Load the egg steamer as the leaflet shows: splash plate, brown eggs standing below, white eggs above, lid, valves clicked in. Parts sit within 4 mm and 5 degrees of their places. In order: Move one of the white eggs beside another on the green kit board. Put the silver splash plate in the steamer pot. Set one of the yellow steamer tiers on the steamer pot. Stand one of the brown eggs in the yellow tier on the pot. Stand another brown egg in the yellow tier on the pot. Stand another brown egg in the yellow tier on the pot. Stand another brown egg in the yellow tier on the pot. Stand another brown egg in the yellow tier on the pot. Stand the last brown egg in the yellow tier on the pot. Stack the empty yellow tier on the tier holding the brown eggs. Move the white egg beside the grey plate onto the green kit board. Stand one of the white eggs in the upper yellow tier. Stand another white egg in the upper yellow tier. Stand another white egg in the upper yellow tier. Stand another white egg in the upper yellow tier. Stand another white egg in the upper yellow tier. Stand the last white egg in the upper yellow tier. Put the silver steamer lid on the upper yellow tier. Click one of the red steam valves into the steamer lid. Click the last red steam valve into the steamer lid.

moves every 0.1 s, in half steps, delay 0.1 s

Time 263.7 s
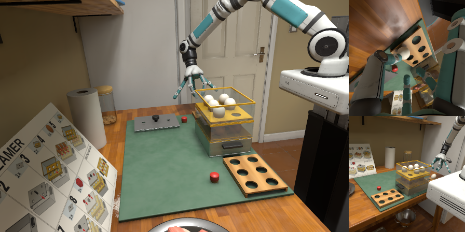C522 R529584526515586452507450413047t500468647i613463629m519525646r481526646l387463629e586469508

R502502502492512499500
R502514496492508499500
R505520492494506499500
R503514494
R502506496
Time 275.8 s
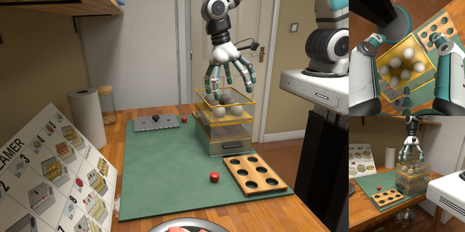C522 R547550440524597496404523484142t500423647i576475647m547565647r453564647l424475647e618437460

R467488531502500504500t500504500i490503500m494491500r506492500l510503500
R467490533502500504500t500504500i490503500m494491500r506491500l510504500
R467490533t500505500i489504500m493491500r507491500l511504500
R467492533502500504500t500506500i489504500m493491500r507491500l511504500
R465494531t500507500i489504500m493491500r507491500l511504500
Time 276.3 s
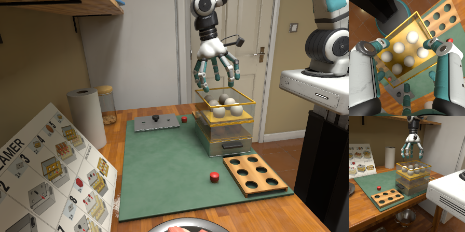C522 R537548449521598496403520484115t500431647i561480646m537552647r463552647l440480647e613438461

R465494531500500504500t500508500i489503500m493491500r507490500l511504500
R467496533500500504500t500508500i489503500m493491500r507490500l511504500
R467496533502500504500t500508500i488504500m493491500r507490500l511503500
R467498533502500504500t500508500i489504500m493490500r507491500l511503500
R467500533502500504500t500509500i489504500m493490500r507490500l512503500
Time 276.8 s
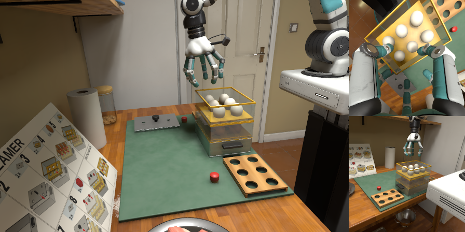C522 R527547457518598497403517484084t500444647i544486647m527538647r473538647l456486647e607441463

R465502533502500504500t500510500i489504500m493490500r507490500l512504500
R465504531500500504500t500511500i489503500m494491500r506491500l510504500
R467508531499500506500t500511500i495501500m497495500r503496500l505502500
R467510531t500511500i496501500m497496500r502497500l504501500
R467512529502500504500t500511500i498501500
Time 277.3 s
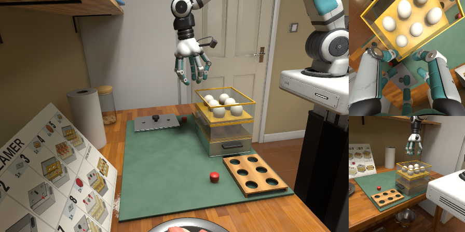C522 R517549466514599497402514484056t500460647i533489647m520527647r480527647l468490647e600444466

R469516529502500504500t500502499i494502498m496495498r504495498l506502498
R471518530502500504500t500501500i499500500m500499500r501499500l501500500
R469518529t500503500
R471522528500500504500t500505499i497501499m498497499r502497499l503501499
R471526528500500504500t500501500i501500500m501501500r499501500l499500500
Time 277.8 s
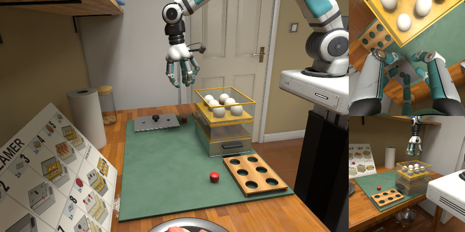C522 R507555474512599498402511485047t500467646i530490646m518525647r482525646l471490646e592449468

R474526526502500504500t500501500i501500500m500501500
R474528526502500504500
R474528524502500504500
R476528524500500504500m501501500
R474528524500500504500
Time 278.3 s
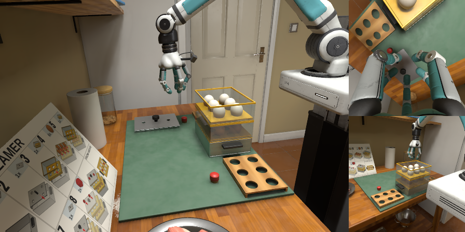C522 R499563480509600498402508485048t500468646i530490646m518525647r481526646l470490646e585455471

R474528526502500504500
R476528526502500504500
R474528524
R474528524500500504500
R476528524
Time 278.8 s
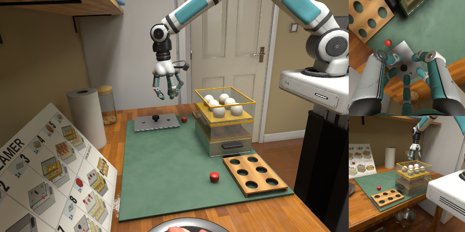C522 R491571487506600499401506485048t500468646i530490646m519526646r481526646l470490646e578462474

R476528524502500504500
R474528524502500504500
R474528524502500504500
R474530524502500504500
R474528524500500504500
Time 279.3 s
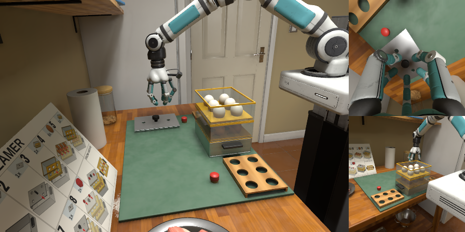C522 R483580494503600500401503485048t500468646i530490646m519526646r481526646l470490646e571471478

R476528524500500504500
R476530524502500504500
R478530520502500504500
R487532513
R493530507
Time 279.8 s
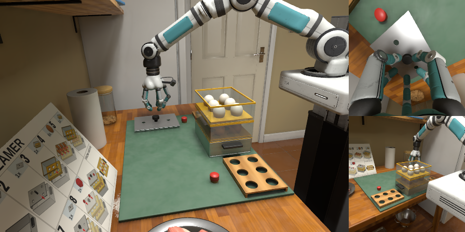C522 R477589500501600500401501485048t500468646i530490646m519526646r481526646l470490646e566480481

R498518504
R502508500
hold
hold
hold
hold
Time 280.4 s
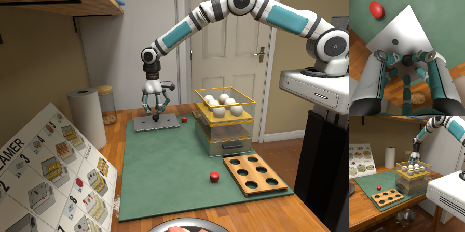C522 R476592500500600500401500485048t500468646i530490646m519526646r481526646l470490646e565482481

hold
R502498498
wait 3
R502508498
R500520498500500502500
R500534498
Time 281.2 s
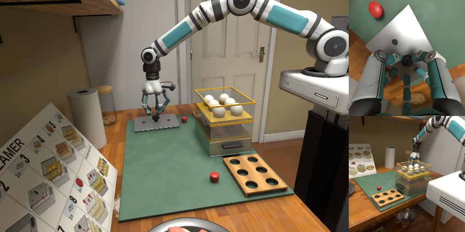C522 R476593499500600500401500485048t500468646i530490646m519526646r481526646l470490646e564483481

R502540500
R502534500
R502522500
R502510500
R502502500
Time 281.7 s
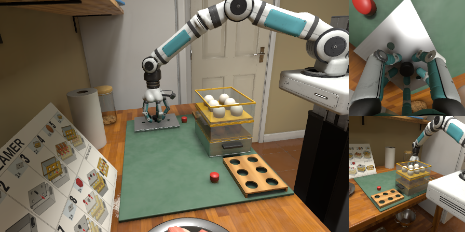C522 R476602499500600500401500485048t500468646i530490646m519526646r481526646l470490646e562487481

hold
Rt500501500i499500500m499499500r501499500l501500500
Rt500505500i496501500m497496500r503496500l504501500
hold
Rt500505500m497496500r503496500l504501500
Rt500505500i496501500m497496500r503496500l504501500
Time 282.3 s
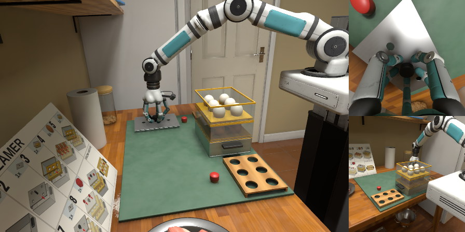C522 R476602499499600500401500485039t500473646i527491646m516522647r484522646l474491646e562487481

Rt500504500m497496500r503496500l504502500
Rt500505500i496501500m497496500r503496500l504502500
Rt500505500i496502500m497496500r503496500l504502500
Rt500499500i496502500m497496500r503496500l504501500
Rt500499499i496502500m500500499r500500499l502500500
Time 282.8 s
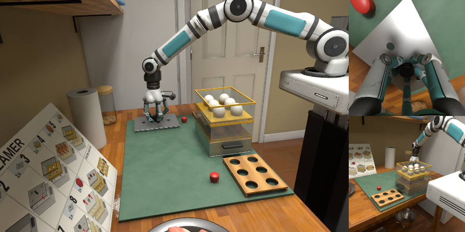C522 R476602499500600500401500485029t500478647i522493646m513518647r487518647l478493647e562487481

Rt500502499i499500500m499498499r501498499
Rt500514494i485505491m489485490r511485490l517505491
Rt500525486i471509479m480473478r520473478l531510478
Rt500530480i463512469m476467468r524467468l538512468
Ri465511471l535512470
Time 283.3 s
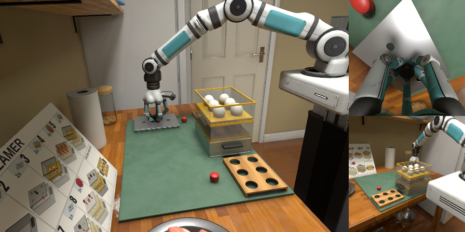C522 R476603499500600500401500485021t500481645i518495645m511514645r490514645l483495645e562487481

Rm478470471r521470471l534511471
Ri466510472r521471472l534510472
Rm479470472
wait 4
R502494500
hold
hold
hold
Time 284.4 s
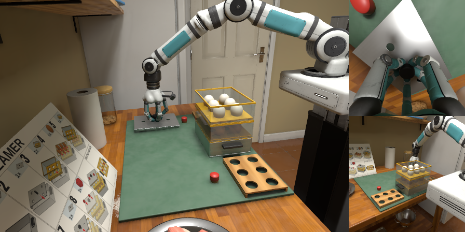C522 R476602499500600500401500485020t500481645i517495644m510514644r490514644l483495645e562487481

R502480500
R504464498500502500500
R511448493500508500500
R517434487500514500500
R528418480500520500500
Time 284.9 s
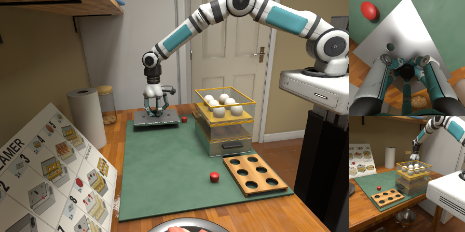C522 R478592498499600500400499490020t500481645i517495644m510514644r490514644l483495645e566479480

R536408475500528500500
R541404471500532500500
R543402470498532500500
R541402471498532500500
R541402471500532498500
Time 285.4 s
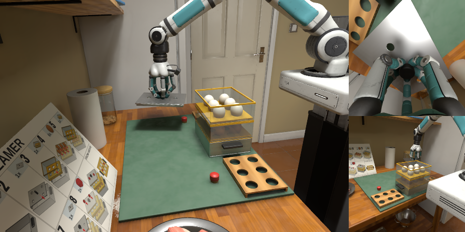C522 R488567490499600500402499520020t500481645i517495644m510514644r490514644l483495645e580460475

R543404470500532498500
R545406468498534498500t500528481i466509473r520470473l534509473
R549418466498536500500
R551434464500536500500
R558458461500536498500
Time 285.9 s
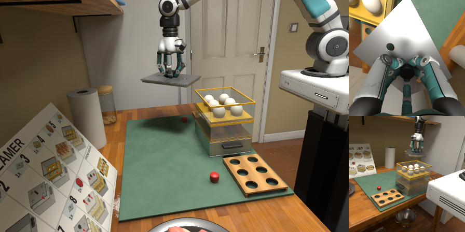C522 R501544481499600500414499551020t500481645i517495644m510514644r490514644l483495645e597446470

R560482457500536498500
R562496455500536500500
R564500455498536500500
R566504456498536500500t500529480m480470473
R564506455500536498500
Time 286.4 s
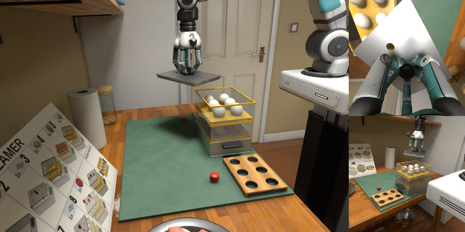C522 R518543468499600500437499577020t500481645i517495644m510514644r490514644l484495645e612439465

R564504455500536498500
R562504457498536500500
R564506457498536500500
R564506457500536500500
R562506459500534500500
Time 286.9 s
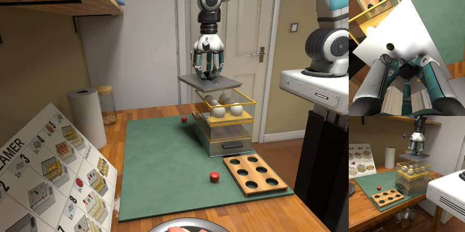C522 R535546456500600501467499594020t500481645i517495644m510514644r490514644l484495645e625435463

R555506463498532500500
R538516475498522498500
R521524488500512498500
R508520497
R504508500
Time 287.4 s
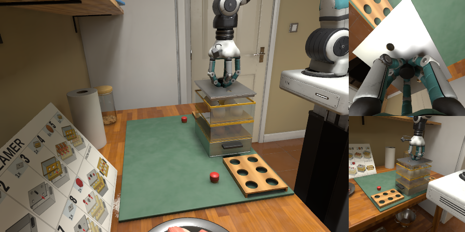C522 R544551449500600501485499599020t500481645i517495644m510514644r490514644l484495645e630435462

R502500502
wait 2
Rt501529479r519471474l534508473
hold
R500498504
hold
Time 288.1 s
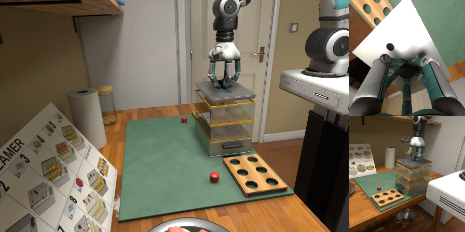C522 R544551449500600501485499599020t500481645i517495644m510514644r490514644l484495644e629435462

R502498502
hold
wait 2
R502502502496500502500
R502506502494502501500
R502506502496502500500
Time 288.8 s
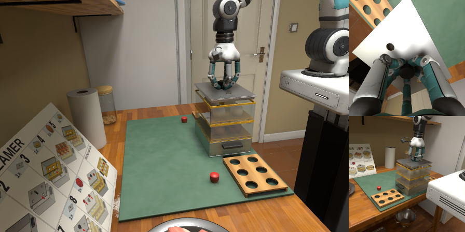C522 R544553449500600498485502599020t500481645i517495644m510514644r490514644l484495644e629435463

R500508502496502500500
R500508502
R502508502
R504506502t501530478i466508473m481470474
R504506502
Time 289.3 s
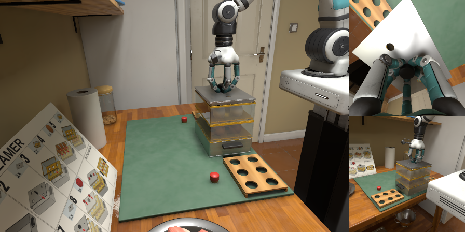C522 R544555449500600497486503599020t500481645i517495644m510514644r490514644l484495644e627435462

R502506502
R502506502
hold
R502500502
hold
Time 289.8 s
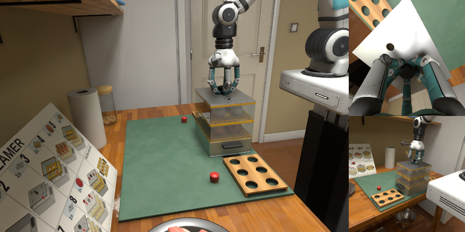C522 R544557449500600497486503599019t500481645i517495644m510514644r490514644l484495644e626435462

hold
R502496502500500500500t501530478r518471475l533508473
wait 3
R502498502t501521487i476505484m487479485r513480485l523506484
Rt500505497i494501497m496494497r503495497l506502497
Rt500499500i500500501m500500501r500500501l500500501
Ri501500500l499500500
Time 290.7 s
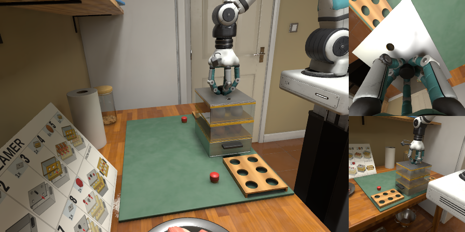C522 R544557449500600498486502599022t500480645i518494645m511515644r490515644l483494645e626435462

R502500502t500500499m500501500r500501500
Rt500500499i500500499m500501499l500500499
Rt500498500i503499500m502503500r498503500l497499500
Rt500492501i508497501m506508501r494509501l491497501
Rt500489501i511496501m508510502r492511502l488496501
Rt500488502i512495502m508511503r491512503l487496502
Rt500494501i510496502m507510502r492510502l489496502
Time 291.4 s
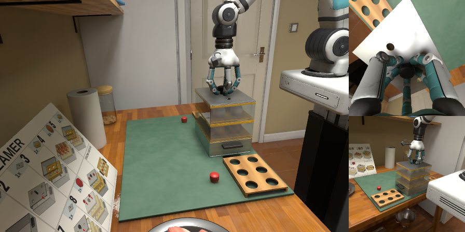C522 R544557449500600497486503599040t500470646i527492645m516521645r485522645l474491645e626435462

Rt500501500i502499501m506508502r494508502l497499501
Rt500503500i499501501r495506502l500500501
Ri497501501m503504502
Rm502503502r497503502l502501500
Rm501502502r498502502l502501500
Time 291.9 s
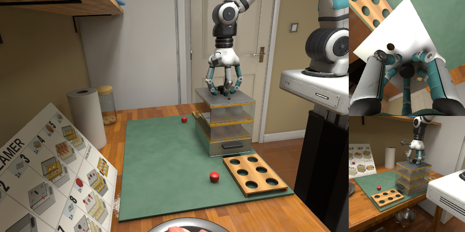C522 R544556449500600498486502599051t500469646i530490647m520528646r479528646l469490647e626435462

Ri498501499m501501502r499501502l502501500
Rm500500502r500500502
Rl501500500
Rm499500501r500500501
Ri501500500m499500501r501500501
Rm499500501r501500501
Rm499499500r502499501
R502502500m498499500
R502488500496500500500r502499500
R502468502m498499499
R502444502m499499499r501499499
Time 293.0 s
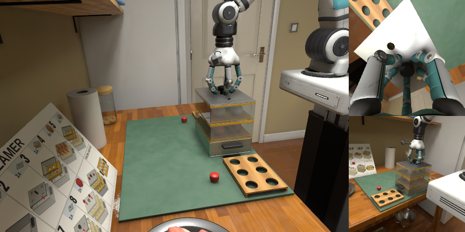C522 R544554449500600497486503599047t500469646i529491646m518526648r481526648l471491647e629435463

R499434492t500502500i498500500m498497499r502497499l502501500
R491438463t500503499i495501499m496494498r505493497l506502498
R484452432500498498500t500500501i500499500m500499500r501498499l501500500
R476472412502498498500t500501500i499500500m499498500r501498499l502500500
R472492401t500509497i489504495m493490495r507491495l511504495
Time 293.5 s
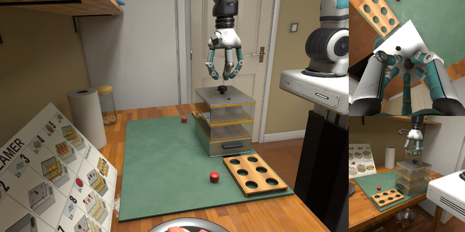C522 R541539438500600497485503599039t500471647i527491646m516522646r485521646l474492646e630435461

R473504399t500501500i500500501m501501501r499501501l500500501
R476514404500500500500m502503501l497499501
R478534410
R479554420500498502500r498503501l497499501
R483574436i501500500
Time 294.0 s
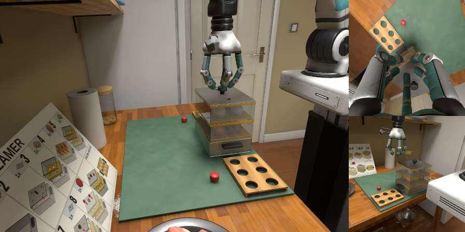C522 R534544411501600499485501599039t500472647i526491647m516522646r484522647l474491646e615439451

R488588451
R489594461
R491598465500500502500
R491598465
R491598465
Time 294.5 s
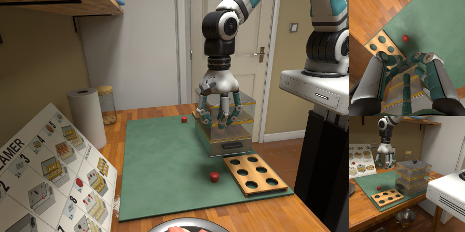C522 R530570397500600500484500599040t500472647i527491647m516523647r483523647l473491647e600449439

R493594469
R494582475
R499562486
R500542496
R502522502500500500500
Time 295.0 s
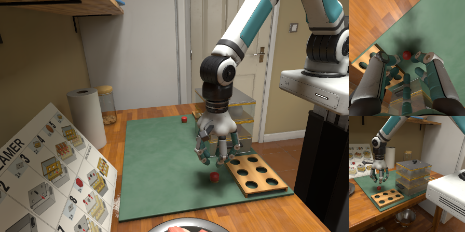C522 R528593390500600500484500599041t500472647i527491647m516523647r483523647l473491647e590459430

R502510502
hold
hold
hold
R500506502
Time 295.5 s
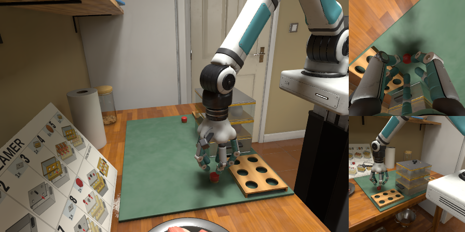C522 R528594390500600500484500599041t500472647i527491647m516523647r483523647l473491647e589460430

R498518502498500502500
R498528502
R500532502
R502528502
R502520502
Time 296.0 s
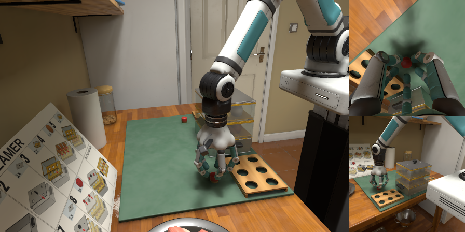C522 R527601390500600500484500599041t500472647i527491647m516523647r483523647l473491647e586464428

R502510502
hold
hold
Rt500502500i498501500m499499500r501498500l502501500
Rt500505500i495502500m497496500r503496500l505502500
Rt500505500r503496500
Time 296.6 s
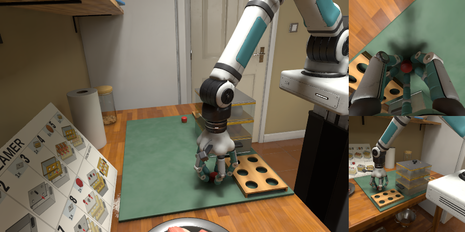C522 R527603390500600500484500599037t500474647i525492647m516522647r484521647l475492647e585465428

Rt500505500i495502500m497496500r503496500l505502500
Rt500505500i495502500m497496500r503495500l505502500
Rt500505500i495501500m497496500r503495500l505501500
Rt500505500i494501500m497496500r503495500l506501500
Rt500501499i498500499m499499499r502498499l502500499
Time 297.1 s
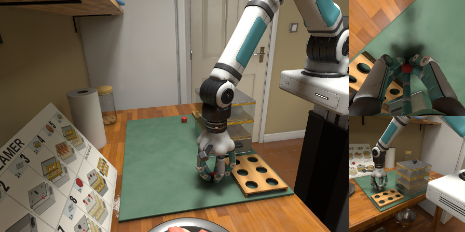C522 R527603390500600500484500599025t500480648i519494648m512517648r488516648l481494648e585465428

Rt500512493i483506489m490486490r511485489l517506489
Rt500523485i469510476m481474477r520473476l531510476
Rt500530478i461513466m476467467r524467465l539513466
Rt500529480m477468469r524468467l538512468
Ri462512468
Rt500528480i462511468r523468468
